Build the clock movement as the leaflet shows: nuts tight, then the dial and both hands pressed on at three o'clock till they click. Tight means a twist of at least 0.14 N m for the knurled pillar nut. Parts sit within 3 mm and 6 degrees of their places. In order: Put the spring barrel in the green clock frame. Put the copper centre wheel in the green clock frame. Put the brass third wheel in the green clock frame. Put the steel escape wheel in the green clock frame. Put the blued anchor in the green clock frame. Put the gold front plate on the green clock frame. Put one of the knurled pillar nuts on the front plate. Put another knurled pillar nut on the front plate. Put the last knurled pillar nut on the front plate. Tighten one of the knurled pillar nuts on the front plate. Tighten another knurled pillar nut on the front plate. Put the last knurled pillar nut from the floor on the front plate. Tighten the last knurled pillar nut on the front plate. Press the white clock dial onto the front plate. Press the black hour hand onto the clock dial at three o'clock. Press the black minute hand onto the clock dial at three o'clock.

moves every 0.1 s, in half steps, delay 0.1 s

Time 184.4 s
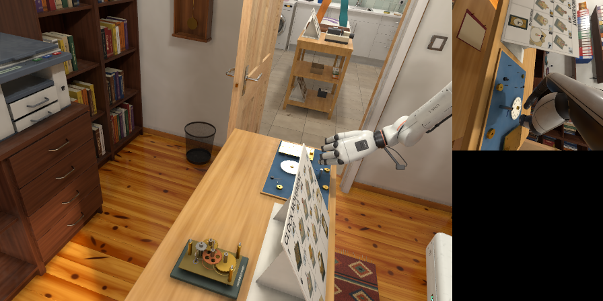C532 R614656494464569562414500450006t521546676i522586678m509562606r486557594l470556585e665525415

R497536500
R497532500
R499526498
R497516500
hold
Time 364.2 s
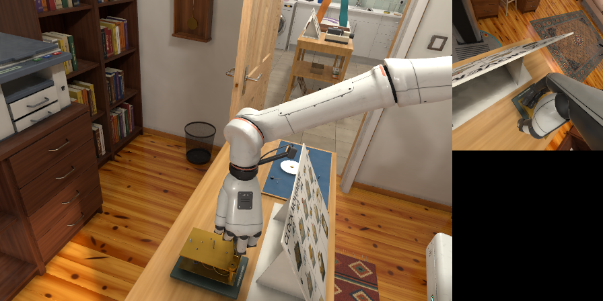C532 R528648395501589545499545411036t521536677i533592677m510595677r486557594l470555585e606528372

R514518502503596500500i502510502m499505502
R513516500503594500500i502511503m499507503
R512516498505590496500i502512503
R507516497507584492500i502513503m499508503
R505518493508580488500i503513503
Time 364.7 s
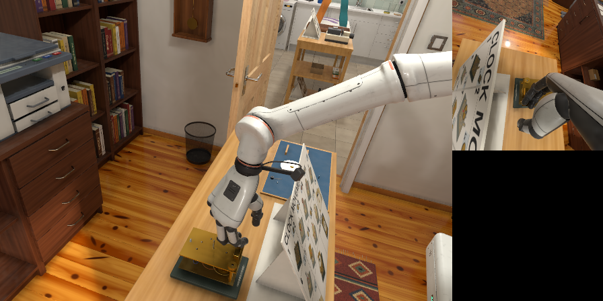C532 R532648393538588527430547446036t521536677i533593677m509595677r486557594l470555585e610525373

R502518493508582484500i503514503m500508503
R501518494504588479500m500509503
R501518494502594480500i503514502m500509502
R501518494500598487500i503515502m500510502
R502518493499600493500
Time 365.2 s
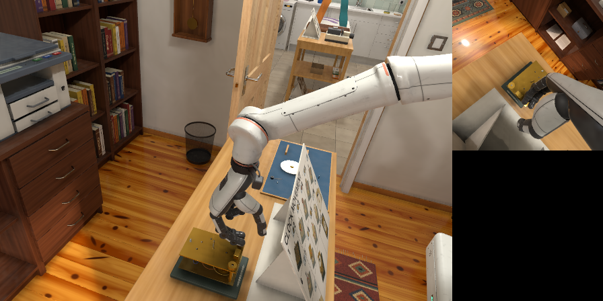C532 R533647389557581489420558513037t521536677i534595678m509595678r486557594l470555585e607527373

R501518494501598494500i502516503
R498518494501596494500m500510503
R496516495499596496500m500510503
R498514497499596496500i503516502m501511503
R496512501493600495500i503516502
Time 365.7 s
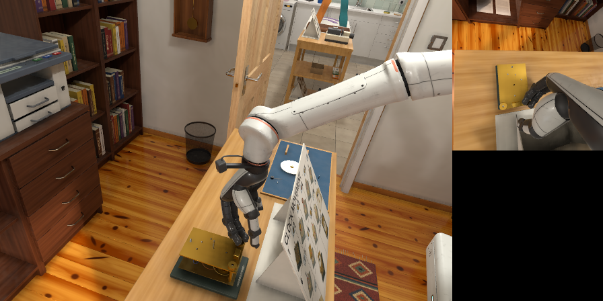C532 R530647385525580445464560571038t521536677i533596678m508596677r486557594l470555585e611524373

R494510505486598496500i503516502
R495510507489564496500
R498512504495524497500m500508503
R498512504
hold
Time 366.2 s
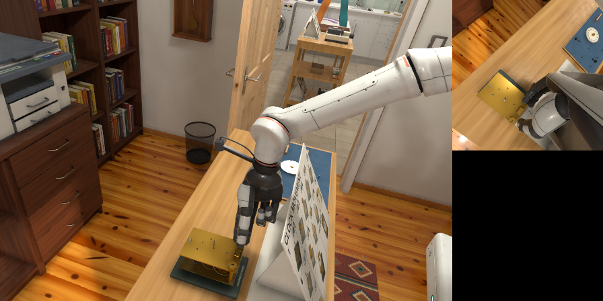C532 R527646385486576436516565574041t521536677i534599678m509599678r486557594l470555585e615521373

Ri502512501m500506502
hold
R501500504
R501486504500496500500m501506502
R501488504506460501500i502508501m501503501
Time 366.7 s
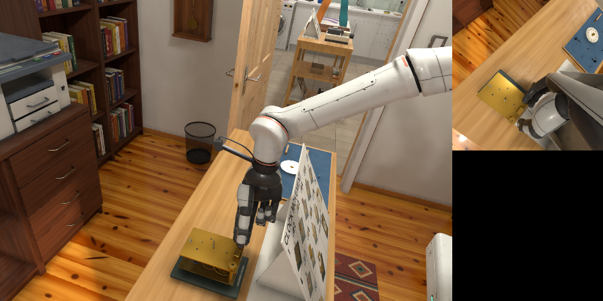C532 R527645385486576436516565574044t521536677i535602679m509601679r486557594l470555585e615521373

R501498502511418501500i500500501m500495498
R502504499508402501500i498490499m499493498
R501502502503402500500i498488499
R501502504501402502500i498491498m500497499
R502504506501404502500
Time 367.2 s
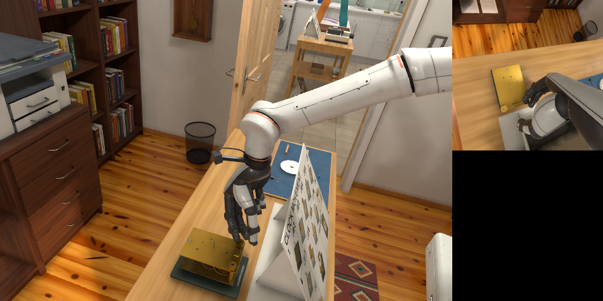C532 R531644385529579446463561570042t521536677i534601679m509598679r486557594l470555585e612523373

R502504506500404500500
R502504506498402501500
R501504507499402506500
R503504507498404514500
R505502509497408518500
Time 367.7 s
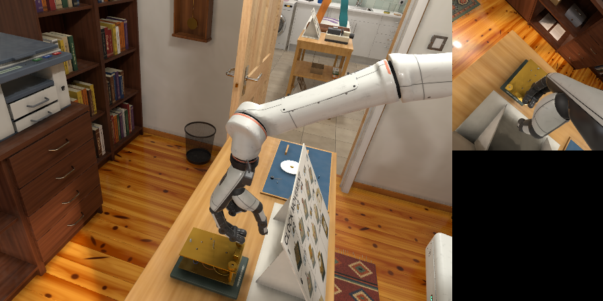C532 R533644389559580493420560510040t521536677i533597678m509597678r486557594l470555585e608527372

R504504512495414517500
R500504513493420513500
R497506512492418509500
R494504512495416504500
R492504509498414501500
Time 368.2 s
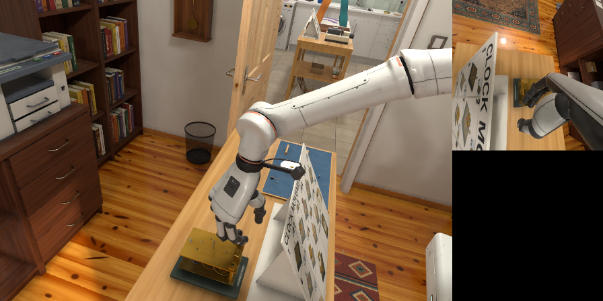C532 R532644393536588532434548442040t521536677i533597678m509597678r486557594l470555585e611523372

R491504507499410498500
R489504506499404498500
R488504504499402498500
R487504503499400498500
R489508499504398499500
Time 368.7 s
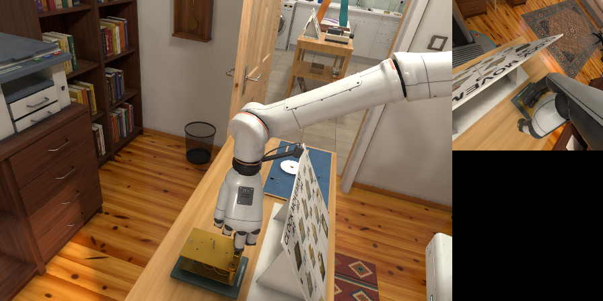C532 R528644395497588547504547412040t521536677i533597678m509597678r486557594l470555585e609526371

R492514496507402502500
R493524498506438501500
R494532505502488499500
R499528508498542497500
R503520513495584497500
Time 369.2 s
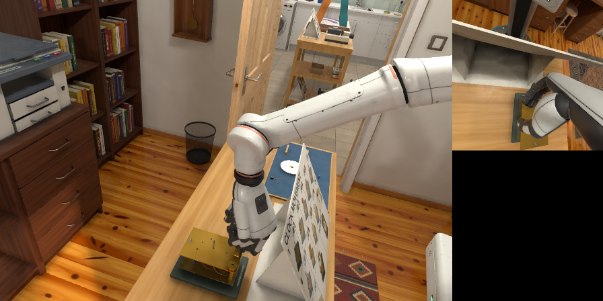C532 R525648393467587537557550434038t521536677i533594677m509596677r486557594l470555585e607526369

R504518515495602497500i501505502m499503502
R504518512500604500500i502506502
R509518508503604500500i502507502m499504502
R512518506503600500500i502508502m499505502
R512518503503596500500i502510502m499506502
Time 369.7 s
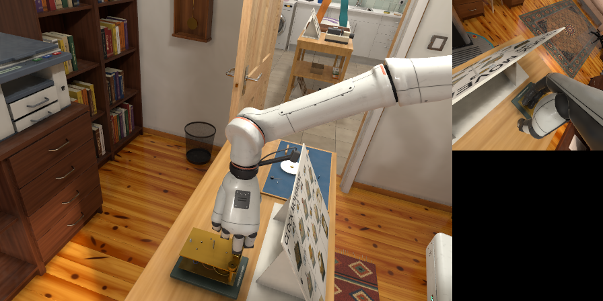C532 R529648395508589545485546412036t521536677i533592677m509594677r486557594l470555585e607528373

R513518500504594499500i502511502
R512518498503592498500i502512503m500507503
R510518497505586493500i502513503m500508503
R506516495508580488500
R504518492508582484500i502514502m500508502
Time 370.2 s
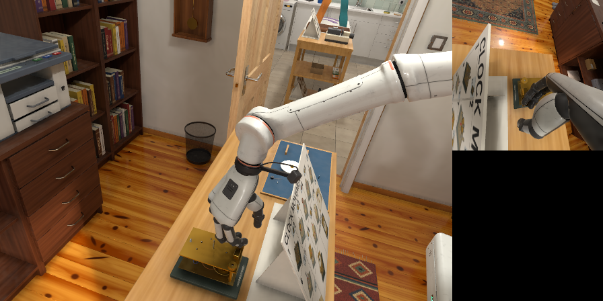C532 R533648393542588522424548455036t521536677i533593677m509595678r486557594l470555585e610525373

R502518493505588481500i502514502m500508502
R501518494504592479500m500509502
R501518494502594486500i502514503
R502518493501598492500i502514503m501509503
R502518493501600494500i502515503
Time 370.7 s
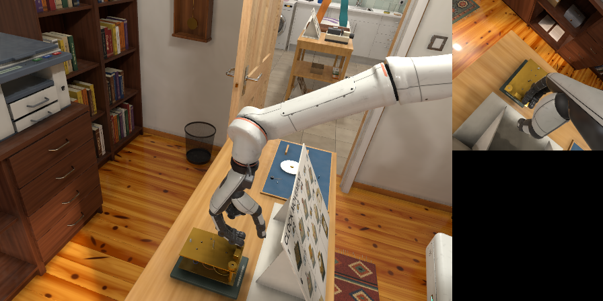C532 R532647388556581480423559525037t521536677i533595677m508595677r486557594l470555585e607527373

R501520494499598496500m501509503
R498518494499596496500i503516502m501509503
R496514495498596494500
R494512499493598495500
R494510502486602496500i502516502
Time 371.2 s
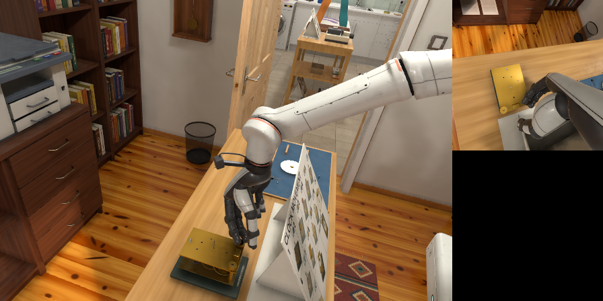C532 R530647385517580442475560576039t521536677i534596678m509597677r486557594l470555585e612523373

R497512502488574497500m500507503
hold
R500514500498506497500i502512501m500505503
Ri502511501m500504502
Ri502510501m500503502
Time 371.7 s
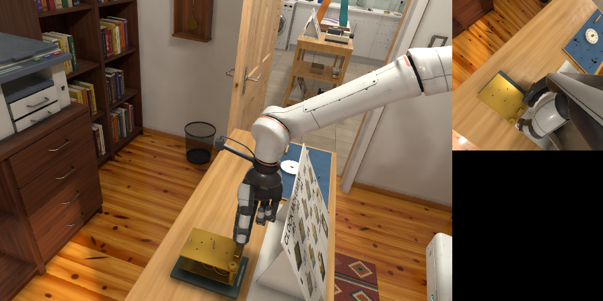C532 R527646386486576437516564575043t521536677i534600679m509600679r486557594l470555585e615521373

Ri501509501
R500506500m499503501
R500490500496500498500i501508501m499502501
R502488499502474499500
R500494500510436500500i500500499m500497499
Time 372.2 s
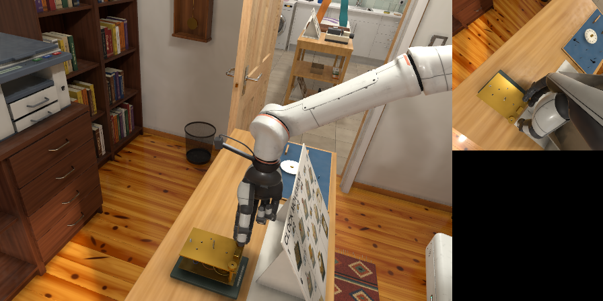C532 R528644385488576436514565575047t521536677i535607680m509602680r486557594l470555585e615521373

R502502499508416501500i499492499m500496498
R501504502503410500500i499491499
R502504503500410500500i499493500m500498499
R501504504500412500500
R501504504500412503500i500498500
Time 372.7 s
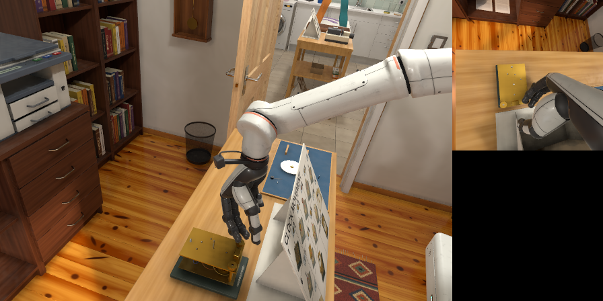C532 R531644386536579451453561564041t521536677i534598679m509598678r486557594l470555585e611524373

R502504506500410503500
R501506507500412503500
R501512507500414503500
R502524506500442503500
R502530503498488501500
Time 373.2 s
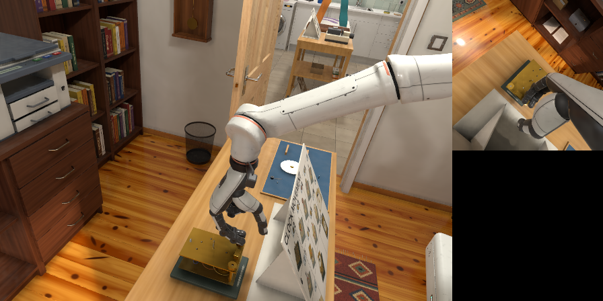C532 R533645389559580494420560508040t521536677i534597679m509598678r486557594l470555585e607527372

R501526502499538498500
R502518499498580497500i500503500
R502516496498600497500i500506501m501504502
R503516495499602496500i500507501m501505503
R501512494499600496500i501508502m501507503
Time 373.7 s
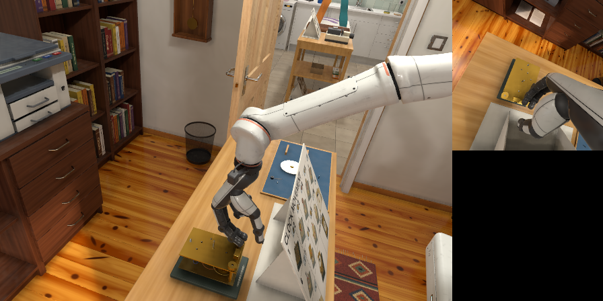C532 R532648387546580463436560549035t521536677i533592677m509593676r486557594l470555585e608527373

R499510496498598497500i501509501
R498510497496598495500i502509502m500507503
R496508498491604495500i502509502m500507503
R496506501488598497500i502509502m500507503
R498508501490558497500
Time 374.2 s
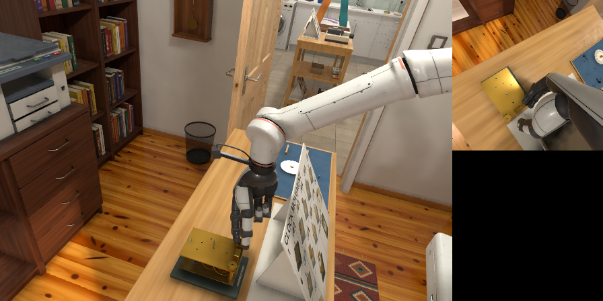C532 R528647385496578437503563578039t521536677i533597678m509597678r486557594l470555585e613522373

R498510501495520497500m500506502
hold
hold
R501498502
R501486502500494500500m500505501
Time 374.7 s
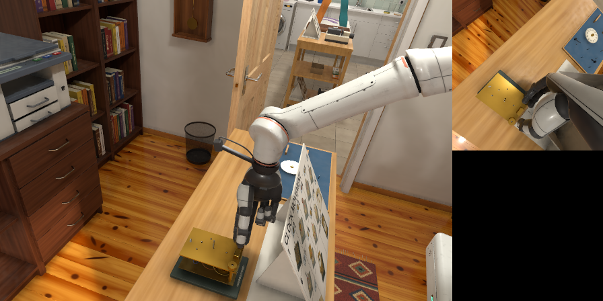C532 R527646385486576437516565574041t521536677i534598678m509598679r486557594l470555585e614521373

R501486502506456501500i500503500m499502500
R500496500510414500500i499496499m500496498
R500504500507400499500i499494499m500495499
R501504502501400502500m500496499
R504502505498400501500
